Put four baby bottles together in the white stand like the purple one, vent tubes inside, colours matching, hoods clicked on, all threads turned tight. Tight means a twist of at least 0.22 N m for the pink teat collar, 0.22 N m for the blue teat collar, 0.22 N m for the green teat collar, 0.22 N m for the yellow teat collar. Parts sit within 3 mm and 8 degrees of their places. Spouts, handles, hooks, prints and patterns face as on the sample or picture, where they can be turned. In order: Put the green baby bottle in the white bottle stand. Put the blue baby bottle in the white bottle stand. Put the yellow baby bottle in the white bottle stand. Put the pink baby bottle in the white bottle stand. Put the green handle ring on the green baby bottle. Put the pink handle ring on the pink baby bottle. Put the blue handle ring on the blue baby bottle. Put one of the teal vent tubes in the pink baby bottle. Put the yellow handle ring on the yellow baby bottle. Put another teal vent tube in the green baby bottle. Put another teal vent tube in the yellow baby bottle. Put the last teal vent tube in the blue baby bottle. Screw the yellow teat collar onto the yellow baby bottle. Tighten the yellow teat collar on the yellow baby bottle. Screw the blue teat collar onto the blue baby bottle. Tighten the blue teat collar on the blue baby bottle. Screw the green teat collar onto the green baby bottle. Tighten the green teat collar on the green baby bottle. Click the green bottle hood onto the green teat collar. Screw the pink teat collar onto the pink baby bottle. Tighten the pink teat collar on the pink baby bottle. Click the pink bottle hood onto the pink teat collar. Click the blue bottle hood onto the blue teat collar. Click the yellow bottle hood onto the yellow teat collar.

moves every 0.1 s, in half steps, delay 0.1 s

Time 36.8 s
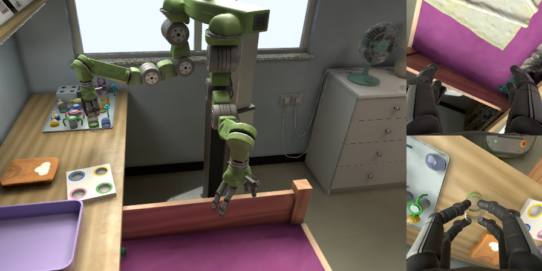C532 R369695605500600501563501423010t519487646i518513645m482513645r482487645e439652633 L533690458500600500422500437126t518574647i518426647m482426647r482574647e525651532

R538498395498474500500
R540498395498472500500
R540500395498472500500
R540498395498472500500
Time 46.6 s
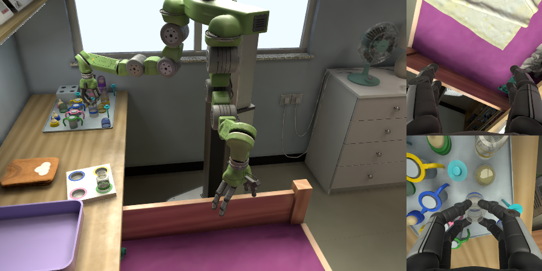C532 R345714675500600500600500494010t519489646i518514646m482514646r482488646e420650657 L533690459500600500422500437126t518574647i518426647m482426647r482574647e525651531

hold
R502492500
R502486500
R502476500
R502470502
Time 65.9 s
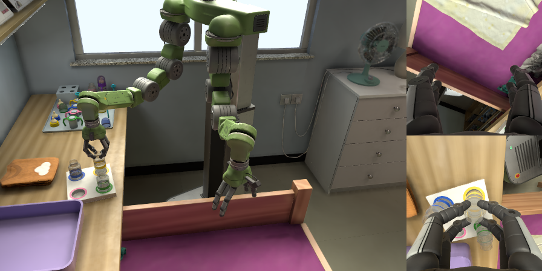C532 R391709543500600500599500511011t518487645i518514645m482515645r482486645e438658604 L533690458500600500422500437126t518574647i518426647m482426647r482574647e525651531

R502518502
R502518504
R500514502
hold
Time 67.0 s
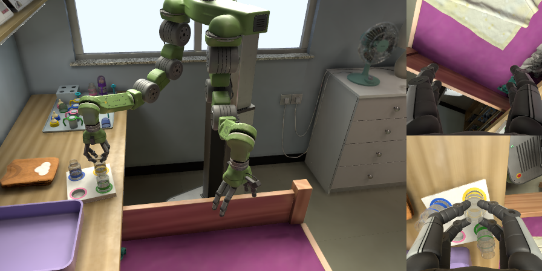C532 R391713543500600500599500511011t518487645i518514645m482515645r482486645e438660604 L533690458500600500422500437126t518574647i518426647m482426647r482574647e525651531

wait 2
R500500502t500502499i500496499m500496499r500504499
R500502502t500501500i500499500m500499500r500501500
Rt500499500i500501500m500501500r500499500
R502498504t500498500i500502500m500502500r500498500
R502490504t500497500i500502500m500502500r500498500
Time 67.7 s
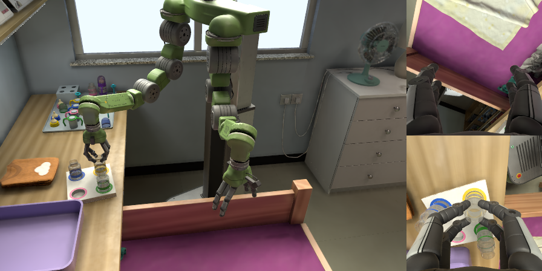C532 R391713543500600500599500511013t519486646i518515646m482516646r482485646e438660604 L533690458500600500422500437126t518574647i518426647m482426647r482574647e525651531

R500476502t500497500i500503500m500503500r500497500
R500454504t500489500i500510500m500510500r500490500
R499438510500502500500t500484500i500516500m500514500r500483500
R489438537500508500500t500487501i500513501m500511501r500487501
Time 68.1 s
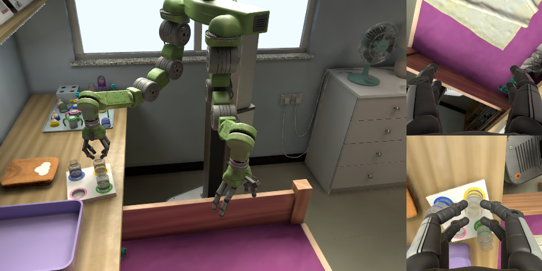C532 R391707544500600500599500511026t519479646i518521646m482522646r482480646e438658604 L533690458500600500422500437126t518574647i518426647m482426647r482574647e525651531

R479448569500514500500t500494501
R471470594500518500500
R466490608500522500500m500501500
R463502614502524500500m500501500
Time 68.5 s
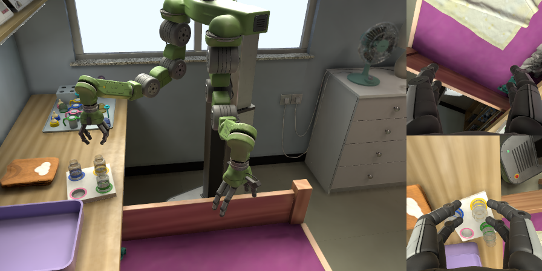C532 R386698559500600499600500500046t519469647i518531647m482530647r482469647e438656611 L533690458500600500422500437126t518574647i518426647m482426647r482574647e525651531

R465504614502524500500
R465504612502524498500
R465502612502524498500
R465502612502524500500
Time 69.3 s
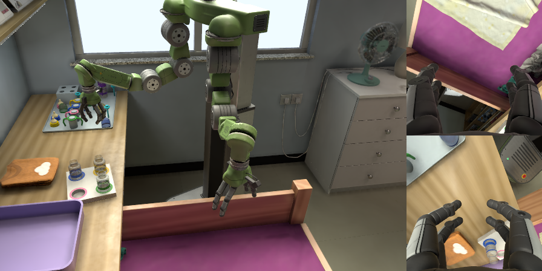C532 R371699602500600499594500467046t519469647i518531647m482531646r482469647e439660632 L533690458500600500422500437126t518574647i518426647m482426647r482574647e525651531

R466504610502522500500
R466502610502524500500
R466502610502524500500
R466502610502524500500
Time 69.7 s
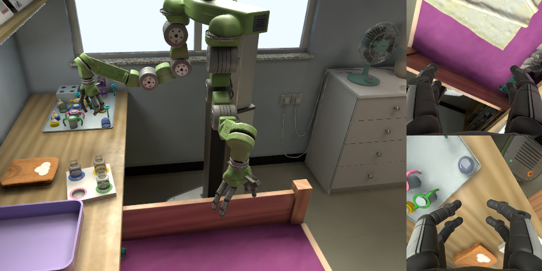C532 R363700626500600499588499452046t519469647i518531647m482531646r482469647e436660639 L533690458500600500422500437126t518574647i518426647m482426647r482574647e525651531

R466502610502524502500
R466500610502524502500
R466502610500522500500
R466502610500522500500
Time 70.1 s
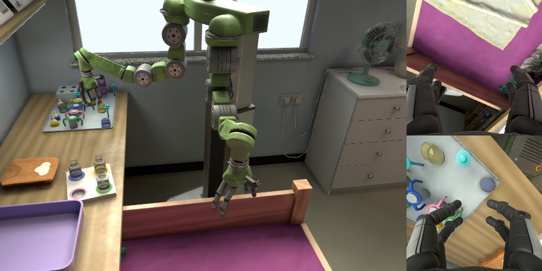C532 R356700649500600500578500437046t519469647i518531647m482531646r482469647e430659646 L533690458500600500422500437126t518574647i518426647m482426647r482574647e525651531

R466502610502524502500
R466500610502524502500
R466500610502524500500
R466500610502524500500
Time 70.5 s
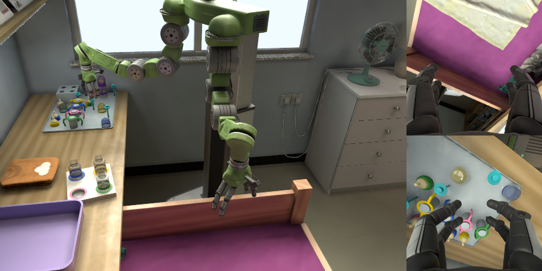C532 R347701675500600499564499423046t519469647i518531647m482531646r482469647e421656656 L533690459500600500422500437126t518574647i518426647m482426647r482574647e525651531

R466502608502524502500
R468502606502522502500
R468502602502522502500
R471506588502520502500
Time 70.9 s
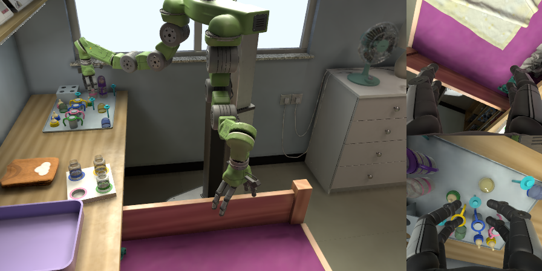C532 R340702695501600499552499414046t519469647i518531647m482531646r482469647e411649668 L533690459500600500422500437126t518574647i518426647m482426647r482574647e525651531

R477510568502514502500
R487512543502510502500
R492510523
R497506508502502502500
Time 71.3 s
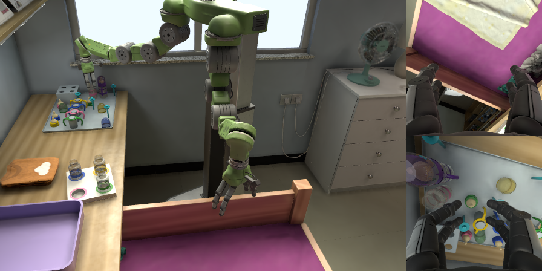C532 R335705712501600500541499409046t519469647i518531647m482531646r482469647e404640677 L533689459500600500422500437126t518574647i518426647m482426647r482574647e525651531

hold
R502498498500500502500
hold
hold
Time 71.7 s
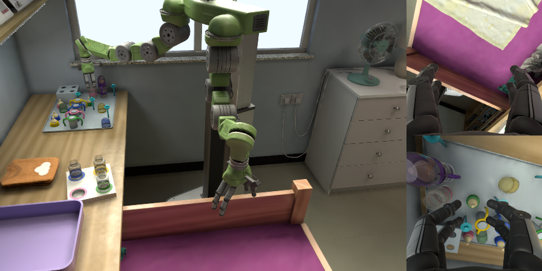C532 R334705712500600500540500408046t519469647i518531647m482531646r482469647e403639678 L533690459500600500422500437126t518574647i518426647m482426647r482574647e525651531

hold
hold
R502498498
R502498496
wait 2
R504498500
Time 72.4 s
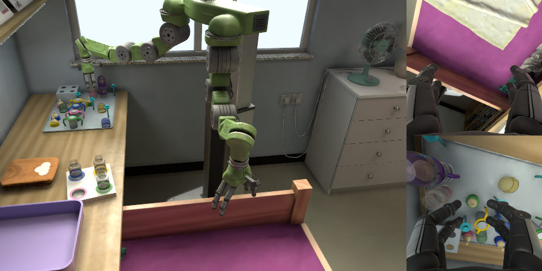C532 R334705712500600500540500409046t519469647i518531647m482531646r482469647e404640677 L533690459500600500422500437126t518574647i518426647m482426647r482574647e525651531

hold
B503497505
B513489517
B525479532
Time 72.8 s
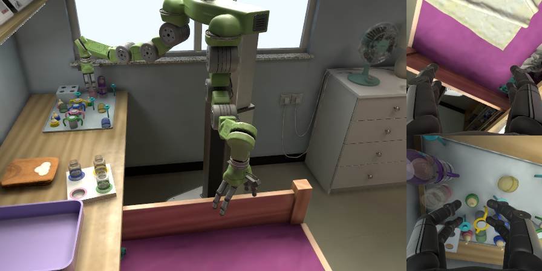C532 R334705711500600500541500409046t519469647i518531647m482531646r482469647e403640677 L534690459500600500423500437126t518574647i518426647m482426647r482574647e525651531

B533473541
B532473541
B524479530
R504496500 B511490514
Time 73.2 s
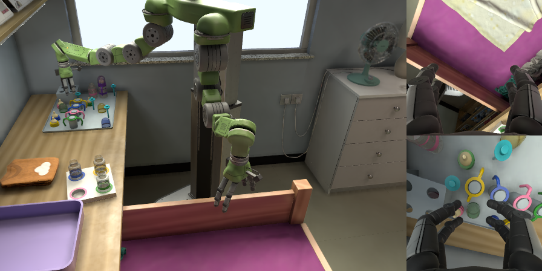C532 R305706691500600500551500414046t519469647i518531647m482531646r482469647e381640667 L533689465500600500431500428126t518574647i518426647m482426647r482574647e518651535

hold
hold
hold
hold
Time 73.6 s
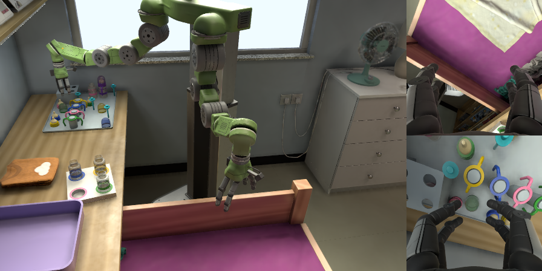C532 R303705689499600500552500415046t519469647i518531647m482531646r482469647e377641664 L535690465500600500432499427126t518574647i518426647m482426647r482574647e516651536

hold
hold
hold
hold
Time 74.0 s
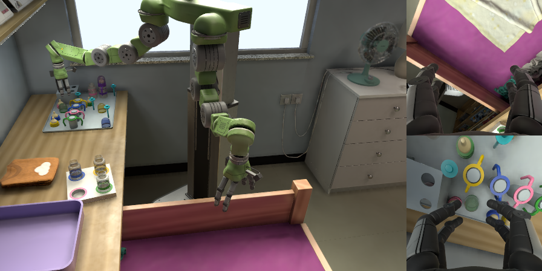C532 R302706689500600500552500415046t519469647i518531647m482531646r482469647e376640664 L533689465500600500432500427126t518574647i518426647m482426647r482574647e516651536

hold
hold
R506498506
R509498517
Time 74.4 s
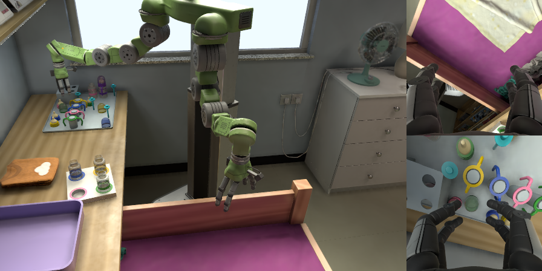C532 R304705689500600500552500415046t519469647i518531647m482531646r482469647e376640664 L535690465500600500432500427126t518574647i518426647m482426647r482574647e516651536

R519496536
R532494555
R545492572
R552488584
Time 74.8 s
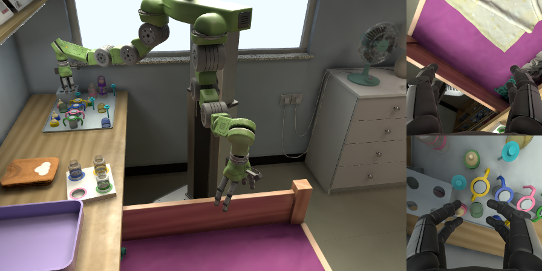C532 R308705698500600500552500415046t519469647i518531647m482531646r482469647e379641668 L534690465500600500432500427126t518574647i518426647m482426647r482574647e516651536

R557490595
R559490599
R557494595
R551496590
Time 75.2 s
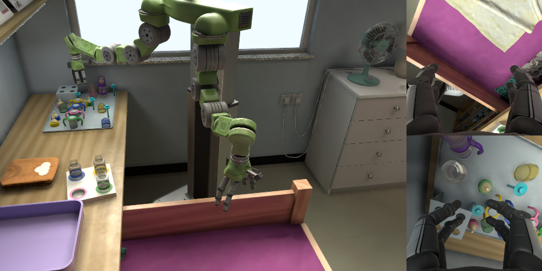C532 R319703718500600499552500415046t519469647i518531647m482531646r482469647e385642677 L534689465500600500432500427126t518574647i518426647m482426647r482574647e516651536

R544508576
R536516559
R523518536
R513514519
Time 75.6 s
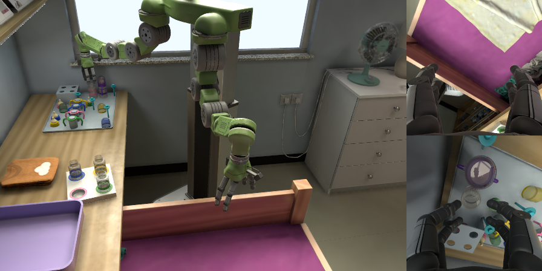C532 R327705732500600499552499415046t519469647i518531647m482531646r482469647e388640685 L534689465500600500432500427126t518574647i518426647m482426647r482574647e516651536

R506508506
hold
hold
R500518500t500503500i500497500m500497500r500503500
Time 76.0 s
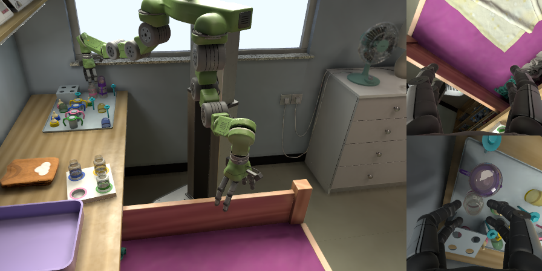C532 R328707735500600500552500415046t519469647i518531647m482531646r482469647e388639687 L534689465500600500432500427126t518574647i518426647m482426647r482574647e516651536

R500536500t500505500i500495500m500495500r500505500
R500532500t500505500r500505500
R500516500t500505500i500495500m500495500r500505500
Rt500505500i500495500m500495500r500505500
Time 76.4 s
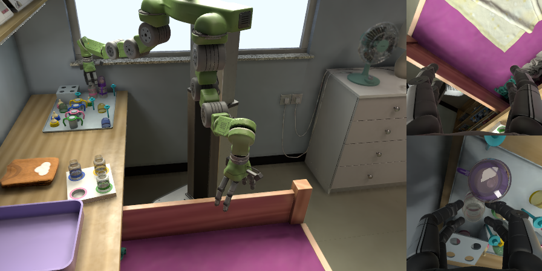C532 R328713735500600499552499415038t519474647i518527647m482527646r482473647e388639687 L534689465500600500432500427126t518574647i518426647m482426647r482574647e516651536

Rt500505500i500495500m500495500r500505500
Rt500505500i500495500m500495500r500505500
Rt500505500i500495500m500495500r500505500
Rt500505500i500495500m500495500r500505500
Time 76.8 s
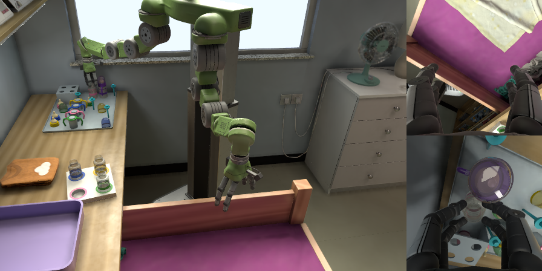C532 R328713735500600500552500415025t519480647i518521647m482521646r482479647e388640687 L534689465500600500432500427126t518574647i518426647m482426647r482574647e516651536

Rt500505500i500495500m500495500r500505500
R502498500t500505500i500495500m500495500r500505500
Rt500505500i500495500m500495500r500505500
Rt499500500i500495500m500501500r500506500
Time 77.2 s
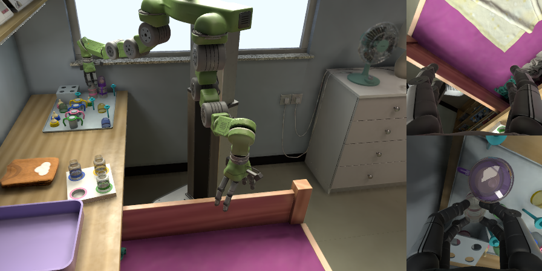C532 R328713735500600500552500415015t519486647i518516647m482517647r482484647e388640687 L534689465500600500432500427126t518574647i518426647m482426647r482574647e516651536

Rt500503498i500495498m500495498r500505498
R502492500t500508496i500489495m500488495r500511495
R502486500t500513495i500484493m500482493r500515493
R502476500m500483493r500516493
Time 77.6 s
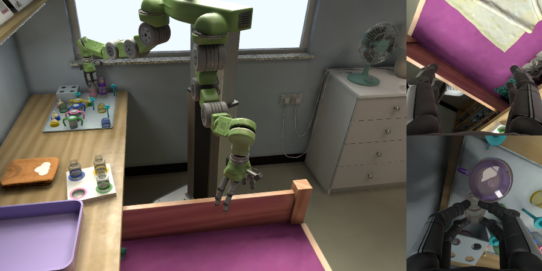C532 R328712735500600500552500415011t519487646i518514646m482515646r482486646e388639687 L534689465500600500432500427126t518574647i518426647m482426647r482574647e516651536

R504470500
R504466500t499509496
R504474498m500485494
R502484498
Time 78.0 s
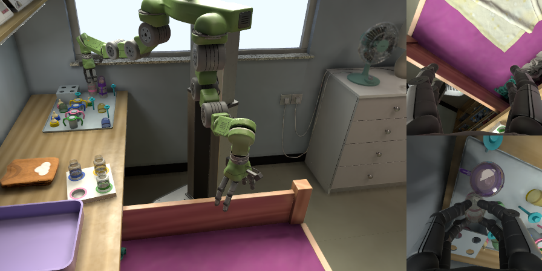C532 R328707735500600500552500415009t519489646i518513646m482514646r482486646e388639687 L534689465500600500432500427126t518574647i518426647m482426647r482574647e516651536

hold
R502498500
hold
R502496500
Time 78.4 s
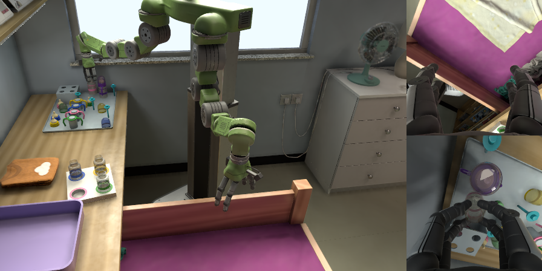C532 R328706735500600500552500415009t519488646i518513646m482514646r482486646e388639687 L534689465500600500432500427126t518574647i518426647m482426647r482574647e516651536

R502488498
R502478498
R502462494
R503448484500498500500
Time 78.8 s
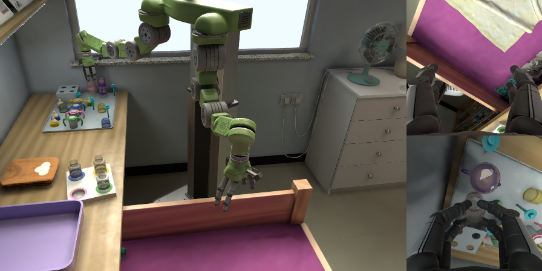C532 R328704735500600500552500415009t519488646i518513646m482514646r482486646e388638687 L534689465500600500432500427126t518574647i518426647m482426647r482574647e516651536

R503446456500492500500
R504452426500486500500
R505462402500484498500
R504468390498482498500
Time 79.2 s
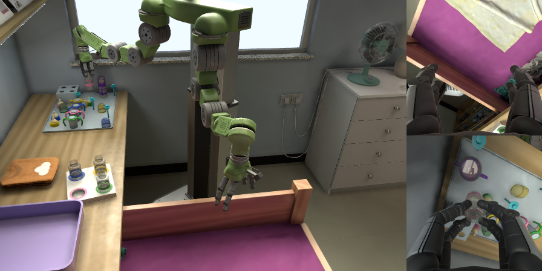C532 R328693724499600500558501419009t519488646i518513646m482514646r482486646e390641681 L534689465500600500432500427126t518574647i518426647m482426647r482574647e516651536

R505474386498480498500
R503474388498480500500
R503474388498480500500
R505474388498480498500
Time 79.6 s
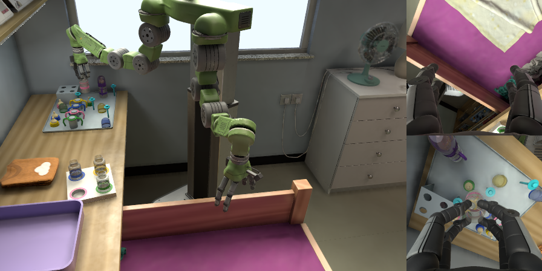C532 R329687700499600500569501427009t519488646i518513646m482514646r482486646e395645668 L534690465500600500432500427126t518574647i518426647m482426647r482574647e516651536

R505478386498480498500
R505480386498480498500 L502500500
R505482386498480498500
R505484386498480500500
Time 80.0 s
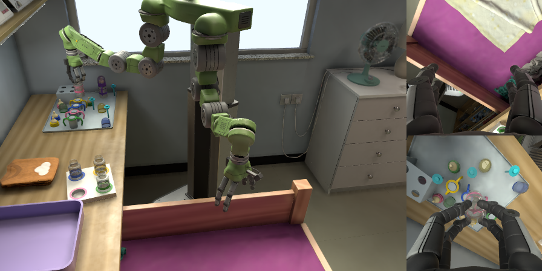C532 R329682676499600500579501438009t519488646i518513646m482514646r482486646e399645656 L534690465500600500432500427126t518574647i518426647m482426647r482574647e516651536

R505486386498480500500
R505488386498480500500
R505488386500480498500
R507486388500480498500
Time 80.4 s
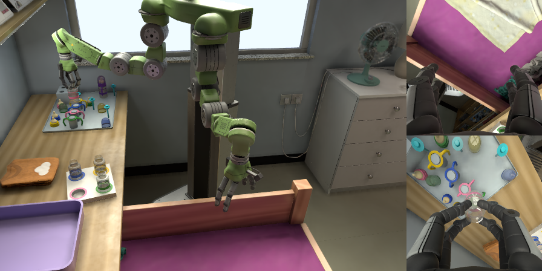C532 R330679651499600500587501450009t519488646i518513646m482514646r482486646e402644646 L534690465500600500432500427126t518574647i518426647m482426647r482574647e516651536

R509486388498480500500
R512488389498480500500
R516488389498480500500
R518486391498480500500
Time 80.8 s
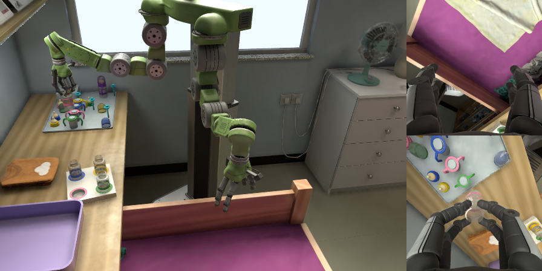C532 R332677627500600501593500464009t519488646i518513646m482514646r482486646e404642637 L534690465500600500432500427126t518574647i518426647m482426647r482574647e516651536

R524486392498480500500
R528486390498480500500
R532486392498480500500
R536486394498480500500
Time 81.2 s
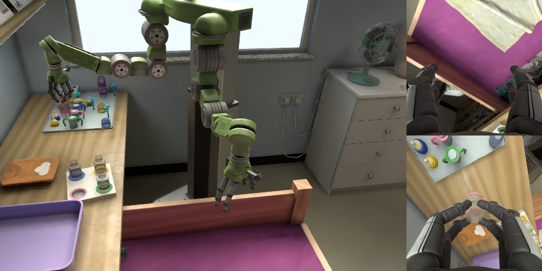C532 R337675606500600500597500476009t519488646i518513646m482514646r482486646e405640628 L534690465500600500432500427126t518574647i518426647m482426647r482574647e516651536

R540486397498480500500
R542486397498482500500
R542486397500482500500
R544486397500480500500
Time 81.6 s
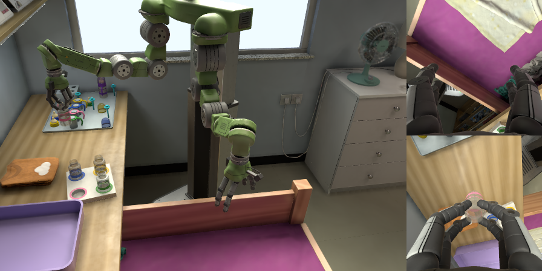C532 R346672580500600500600500492009t519488646i518513646m482514646r482486646e408637619 L534690465500600500432500427126t518574647i518426647m482426647r482574647e516651536

R546486397498480500500
R546486399498480500500
R546488399498480500500
R544488399498480500500
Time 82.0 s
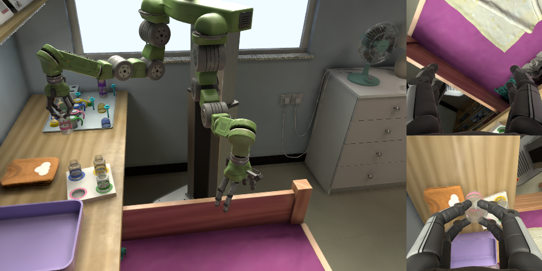C532 R355669561500600501600500505009t519488646i518513646m482514646r482486646e409635608 L534690465500600500432500427126t518574647i518426647m482426647r482574647e516651536

R544490399498480500500
R544492397498480500500
R546498397498480500500
R544508401498482500500
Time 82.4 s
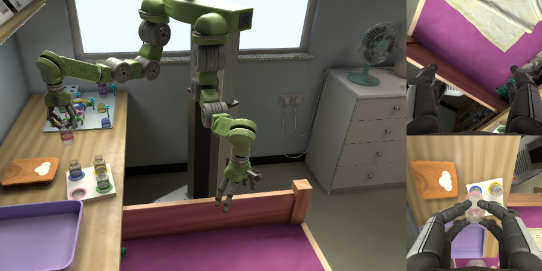C532 R364668538500600501598500520009t519488646i518513646m482514646r482486646e410632594 L534690465500600500432500427126t518574647i518426647m482426647r482574647e516651536

R539534413498484500500
R534562424496484502500
R527584438496486502500
R522592448496490500500
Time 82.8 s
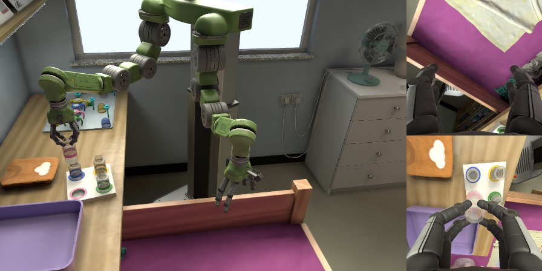C532 R374677516500600501594500534009t519488646i518513646m482514646r482486646e411635581 L534690465500600500432500427126t518574647i518426647m482426647r482574647e516651536

R517594457498492500500
R515590467498494502500
R509578481496496502500
R503564492
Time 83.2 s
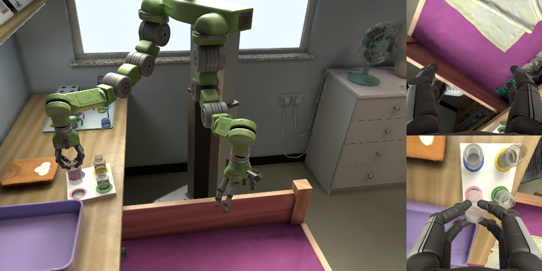C532 R378694508500600501592499539009t519488646i518513646m482514646r482486646e413641576 L534690465500600500432500427126t518574647i518426647m482426647r482574647e516651536

R498544502
R498526506
R498512504
hold
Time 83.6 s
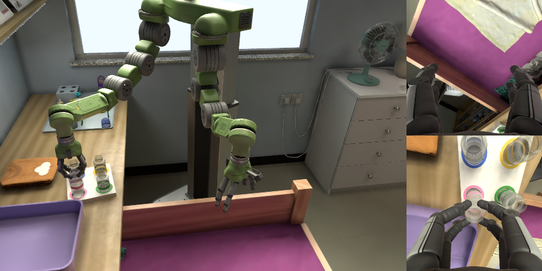C532 R378705506500600500592500540009t519488646i518513646m482514646r482486646e413644576 L534690465500600500432500427126t518574647i518426647m482426647r482574647e516651536

R500498504
hold
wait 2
Re496462494
R500498504
